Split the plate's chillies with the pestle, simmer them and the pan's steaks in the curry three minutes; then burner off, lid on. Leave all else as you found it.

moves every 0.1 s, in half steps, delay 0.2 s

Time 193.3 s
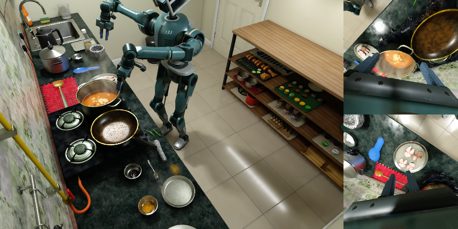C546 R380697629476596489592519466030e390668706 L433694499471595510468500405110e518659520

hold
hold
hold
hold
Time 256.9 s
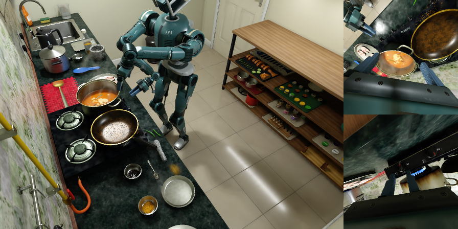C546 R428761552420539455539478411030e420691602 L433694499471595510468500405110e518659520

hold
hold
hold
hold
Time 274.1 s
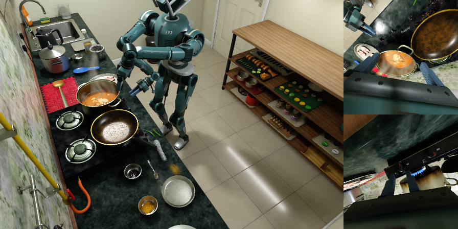C546 R428761552420539455539478411030e420691602 L433694499471595510468500405110e518659520

hold
hold
hold
hold
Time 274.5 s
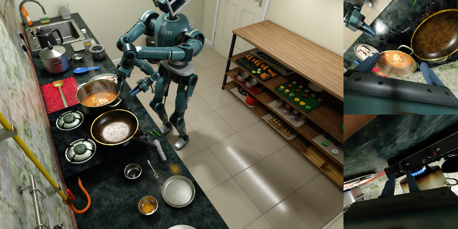C546 R428761552420539455539478411030e420691602 L433694499471595510468500405110e518659520

hold
hold
hold
hold
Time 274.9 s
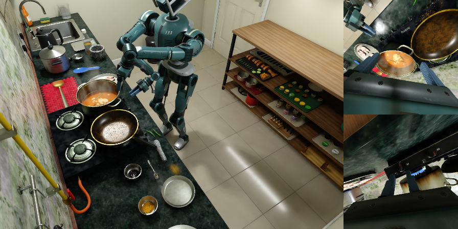C546 R428761552420539455539478411030e420691602 L433694499471595510468500405110e518659520

hold
hold
hold
hold
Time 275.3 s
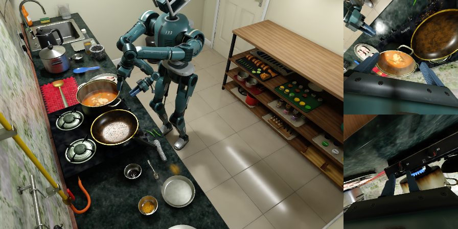C546 R428761552420539455539478411030e420691602 L433694499471595510468500405110e518659520

hold
hold
hold
hold
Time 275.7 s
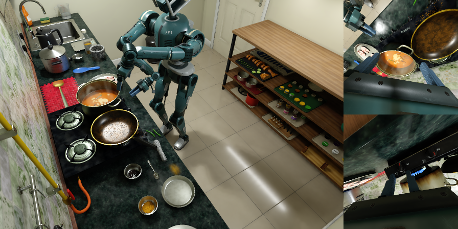C546 R428761552420539455539478411030e420691602 L433694499471595510468500405110e518659520

hold
hold
hold
hold
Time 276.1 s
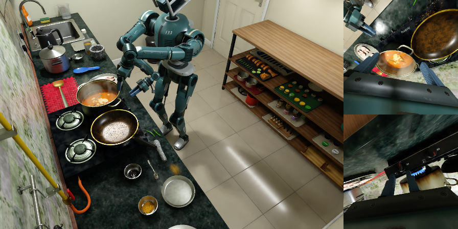C546 R428761552420539455539478411030e420691602 L433694499471595510468500405110e518659520

hold
hold
hold
hold
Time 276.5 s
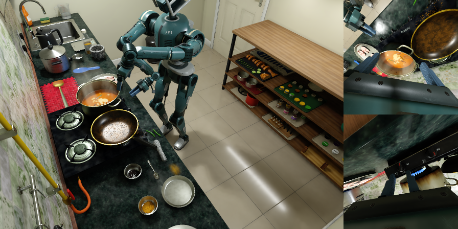C546 R428761552420539455539478411030e420691602 L433694499471595510468500405110e518659520

hold
hold
hold
hold
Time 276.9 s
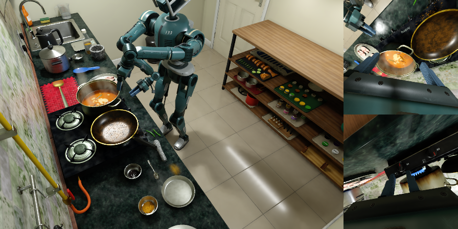C546 R428761552420539455539478411030e420691602 L433694499471595510468500405110e518659520

hold
hold
hold
hold
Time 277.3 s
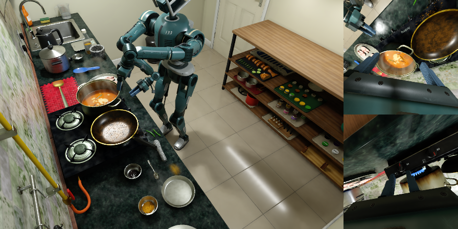C546 R428761552420539455539478411030e420691602 L433694499471595510468500405110e518659520

hold
hold
hold
hold
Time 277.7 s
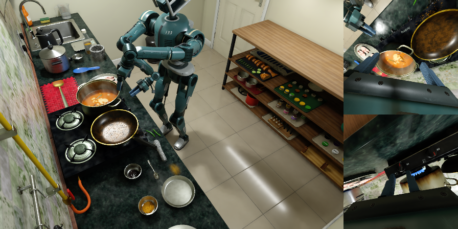C546 R428761552420539455539478411030e420691602 L433694499471595510468500405110e518659520

hold
hold
hold
hold
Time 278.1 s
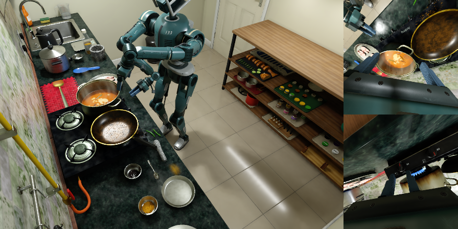C546 R428761552420539455539478411030e420691602 L433694499471595510468500405110e518659520

hold
hold
hold
hold
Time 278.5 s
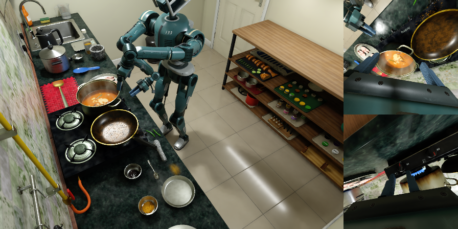C546 R428761552420539455539478411030e420691602 L433694499471595510468500405110e518659520

hold
hold
hold
hold
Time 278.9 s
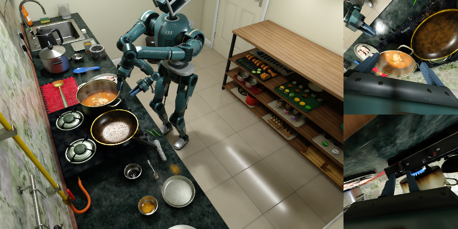C546 R428761552420539455539478411030e420691602 L433694499471595510468500405110e518659520

hold
hold
hold
hold
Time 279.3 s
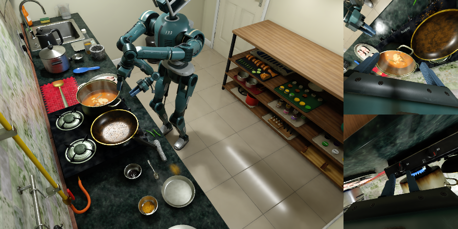C546 R428761552420539455539478411030e420691602 L433694499471595510468500405110e518659520

hold
hold
hold
hold
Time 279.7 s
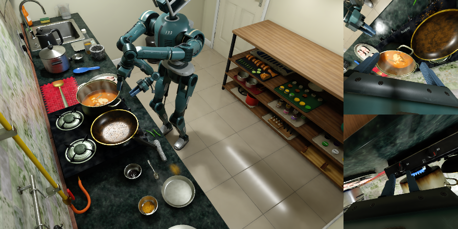C546 R428761552420539455539478411030e420691602 L433694499471595510468500405110e518659520

hold
hold
hold
hold
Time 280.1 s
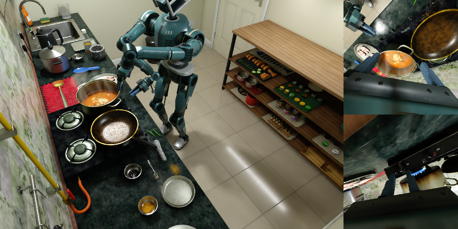C546 R428761552420539455539478411030e420691602 L433694499471595510468500405110e518659520

hold
hold
hold
hold
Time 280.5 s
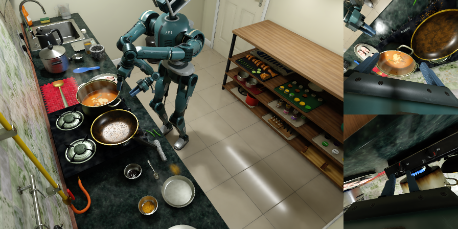C546 R428761552420539455539478411030e420691602 L433694499471595510468500405110e518659520

hold
hold
hold
hold
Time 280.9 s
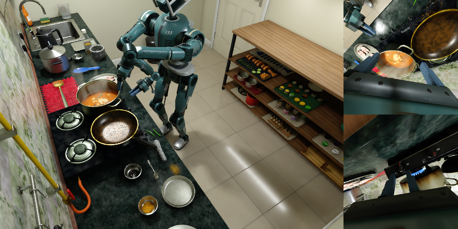C546 R428761552420539455539478411030e420691602 L433694499471595510468500405110e518659520

hold
hold
hold
hold
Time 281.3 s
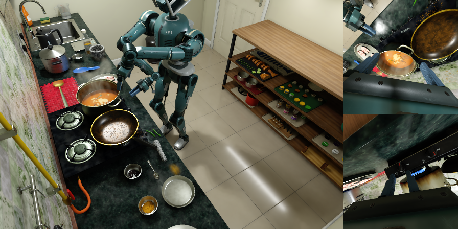C546 R428761552420539455539478411030e420691602 L433694499471595510468500405110e518659520

hold
hold
hold
hold
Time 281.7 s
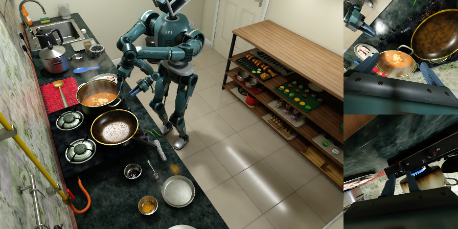C546 R428761552420539455539478411030e420691602 L433694499471595510468500405110e518659520

hold
hold
hold
hold
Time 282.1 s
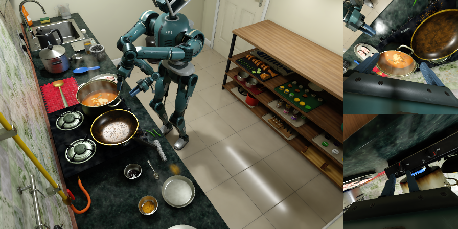C546 R428761552420539455539478411030e420691602 L433694499471595510468500405110e518659520

hold
hold
hold
hold
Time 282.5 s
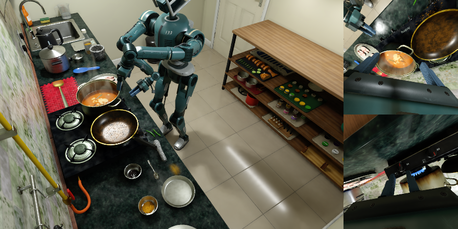C546 R428761552420539455539478411030e420691602 L433694499471595510468500405110e518659520

hold
hold
hold
hold
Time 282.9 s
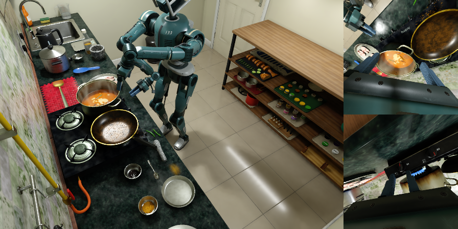C546 R428761552420539455539478411030e420691602 L433694499471595510468500405110e518659520

hold
hold
hold
hold
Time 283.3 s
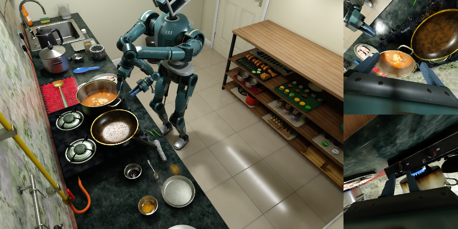C546 R428761552420539455539478411030e420691602 L433694499471595510468500405110e518659520

hold
hold
hold
hold
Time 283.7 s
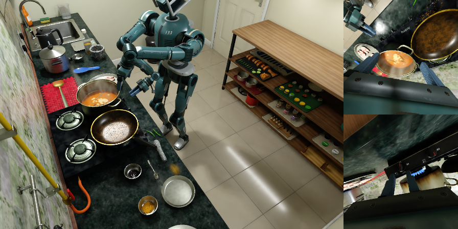C546 R428761552420539455539478411030e420691602 L433694499471595510468500405110e518659520

hold
hold
hold
hold
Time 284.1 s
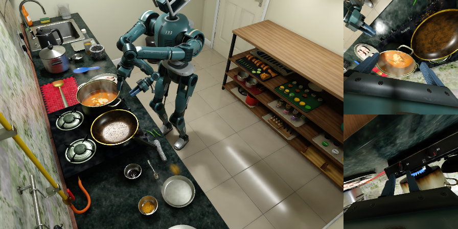C546 R428761552420539455539478411030e420691602 L433694499471595510468500405110e518659520

hold
hold
hold
hold
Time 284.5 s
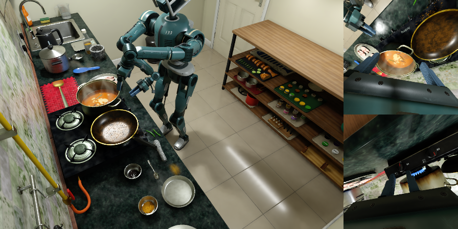C546 R428761552420539455539478411030e420691602 L433694499471595510468500405110e518659520

hold
hold
hold
hold
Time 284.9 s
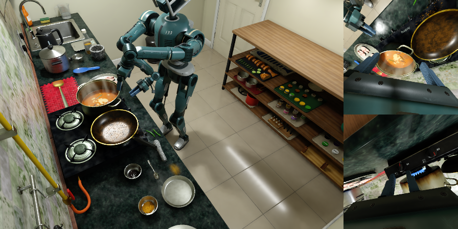C546 R428761552420539455539478411030e420691602 L433694499471595510468500405110e518659520

hold
hold
hold
hold
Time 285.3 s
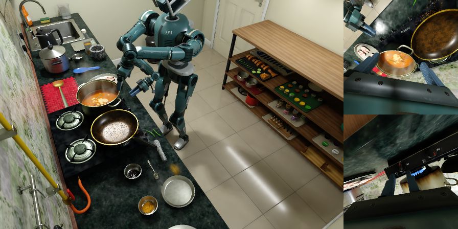C546 R428761552420539455539478411030e420691602 L433694499471595510468500405110e518659520

hold
hold
hold
hold
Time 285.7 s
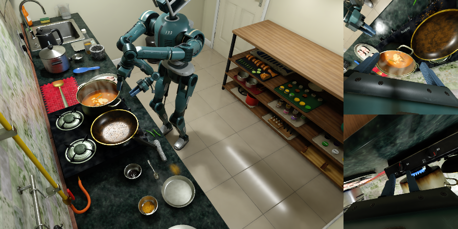C546 R428761552420539455539478411030e420691602 L433694499471595510468500405110e518659520

hold
hold
hold
hold
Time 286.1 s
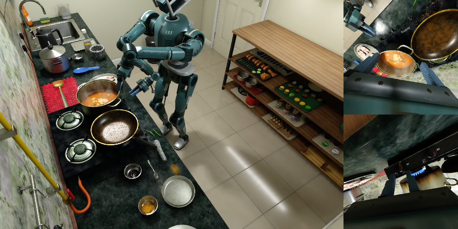C546 R428761552420539455539478411030e420691602 L433694499471595510468500405110e518659520

hold
hold
hold
hold
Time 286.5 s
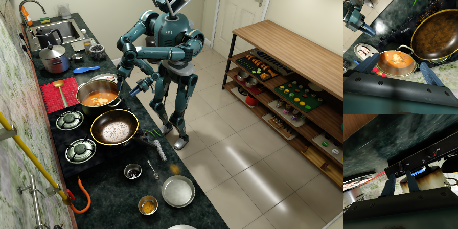C546 R428761552420539455539478411030e420691602 L433694499471595510468500405110e518659520

hold
hold
hold
hold
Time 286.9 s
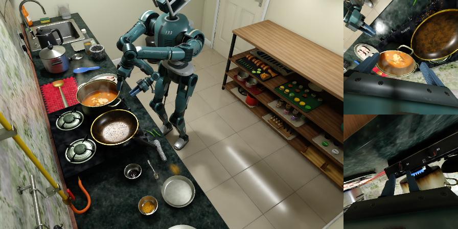C546 R428761552420539455539478411030e420691602 L433694499471595510468500405110e518659520

hold
hold
hold
hold
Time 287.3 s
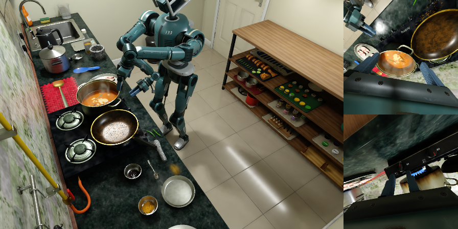C546 R428761552420539455539478411030e420691602 L433694499471595510468500405110e518659520

hold
hold
hold
hold
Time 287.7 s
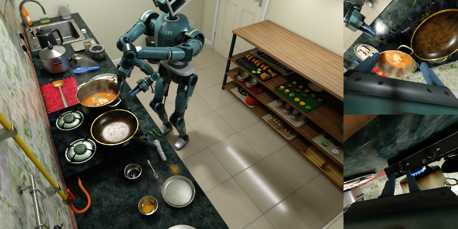C546 R428761552420539455539478411030e420691602 L433694499471595510468500405110e518659520

hold
hold
hold
hold
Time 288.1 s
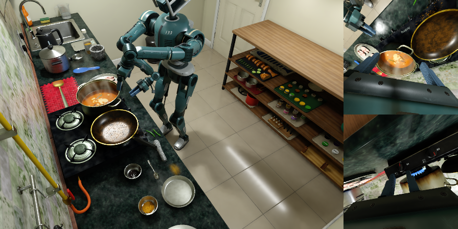C546 R428761552420539455539478411030e420691602 L433694499471595510468500405110e518659520

hold
hold
hold
hold
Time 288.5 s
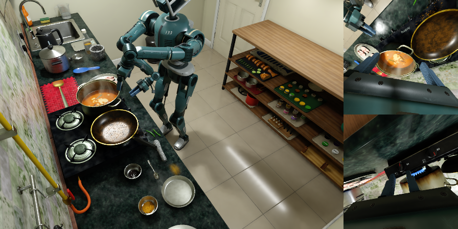C546 R428761552420539455539478411030e420691602 L433694499471595510468500405110e518659520

hold
hold
hold
hold
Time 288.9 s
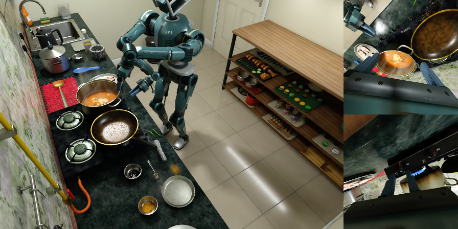C546 R428761552420539455539478411030e420691602 L433694499471595510468500405110e518659520

hold
hold
hold
hold
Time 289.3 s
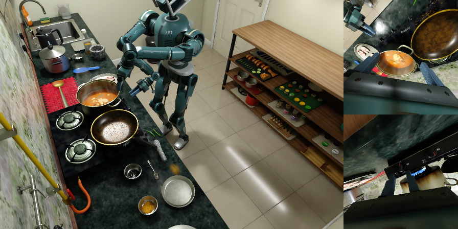C546 R428761552420539455539478411030e420691602 L433694499471595510468500405110e518659520

hold
hold
hold
hold
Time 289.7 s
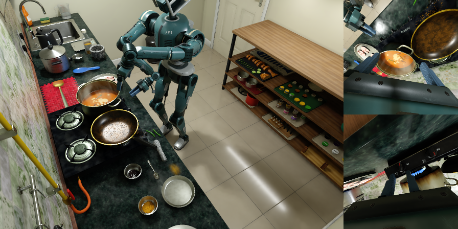C546 R428761552420539455539478411030e420691602 L433694499471595510468500405110e518659520

hold
hold
hold
hold
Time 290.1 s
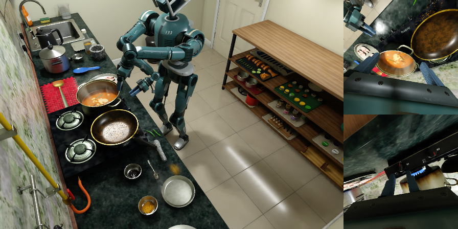C546 R428761552420539455539478411030e420691602 L433694499471595510468500405110e518659520

hold
hold
hold
hold
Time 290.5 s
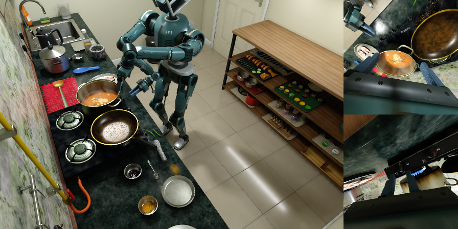C546 R428761552420539455539478411030e420691602 L433694499471595510468500405110e518659520

hold
hold
hold
hold
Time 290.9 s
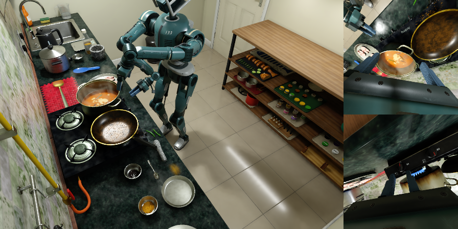C546 R428761552420539455539478411030e420691602 L433694499471595510468500405110e518659520

hold
hold
hold
hold
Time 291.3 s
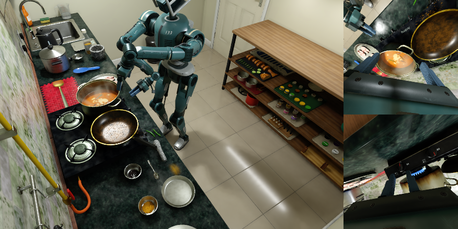C546 R428761552420539455539478411030e420691602 L433694499471595510468500405110e518659520

hold
hold
hold
hold
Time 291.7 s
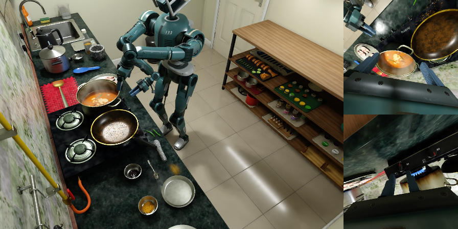C546 R428761552420539455539478411030e420691602 L433694499471595510468500405110e518659520

hold
hold
hold
hold
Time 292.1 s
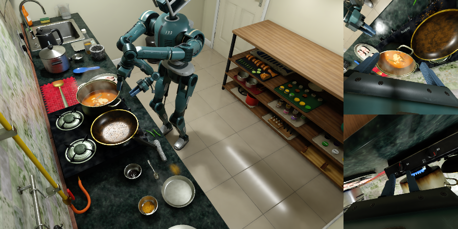C546 R428761552420539455539478411030e420691602 L433694499471595510468500405110e518659520

hold
hold
hold
hold
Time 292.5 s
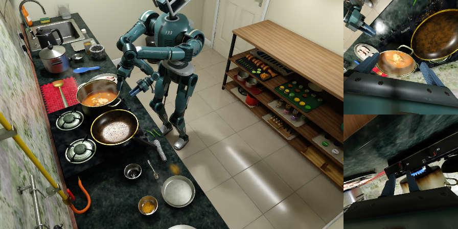C546 R428761552420539455539478411030e420691602 L433694499471595510468500405110e518659520

hold
hold
hold
hold
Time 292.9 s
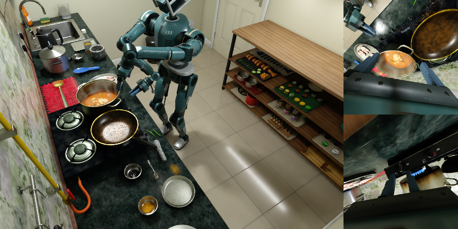C546 R428761552420539455539478411030e420691602 L433694499471595510468500405110e518659520

hold
hold
hold
hold
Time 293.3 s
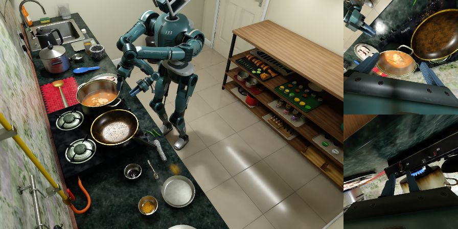C546 R428761552420539455539478411030e420691602 L433694499471595510468500405110e518659520

hold
hold
hold
hold
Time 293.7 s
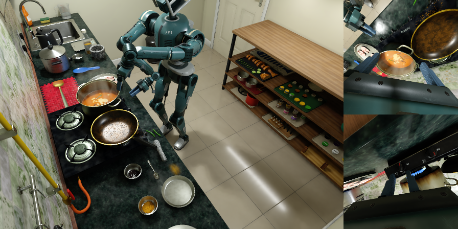C546 R428761552420539455539478411030e420691602 L433694499471595510468500405110e518659520

hold
hold
hold
hold
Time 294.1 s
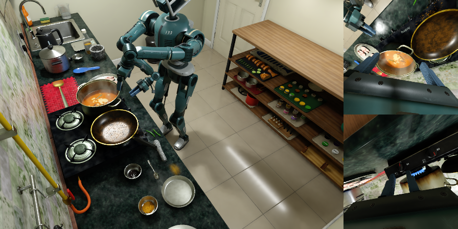C546 R428761552420539455539478411030e420691602 L433694499471595510468500405110e518659520

hold
hold
hold
hold
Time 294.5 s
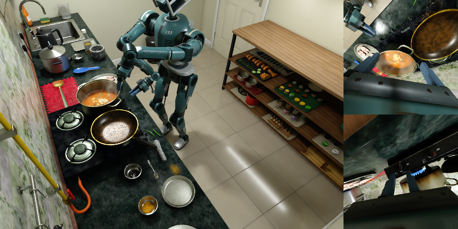C546 R428761552420539455539478411030e420691602 L433694499471595510468500405110e518659520

hold
hold
hold
hold
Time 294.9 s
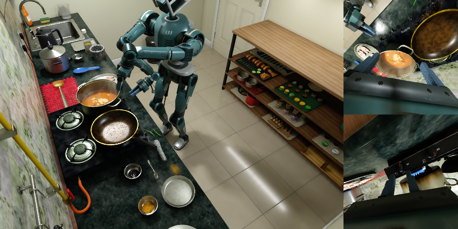C546 R428761552420539455539478411030e420691602 L433694499471595510468500405110e518659520

hold
hold
hold
hold
